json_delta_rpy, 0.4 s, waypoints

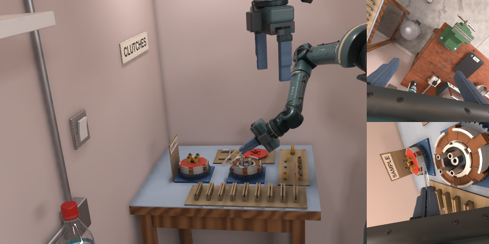R 407 -391 117, 76 -32 -57, -53 22 -82, 1. L 516 213 537, 0 0 -100, 0 100 0, 110. Base. Camera 823 1022 724, -14 -94 -31, -98 18 -9

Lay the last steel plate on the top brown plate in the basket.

{"right": {"position": {"x": -59.3, "y": -15.6, "z": -10.5}, "rotation": {"roll": -6.9, "pitch": -16.7, "yaw": 1.3}, "grip": 0.00}, "left": {"position": {"x": 0.0, "y": -0.1, "z": 0.0}, "rotation": {"roll": 0.0, "pitch": -0.1, "yaw": 0.0}}}
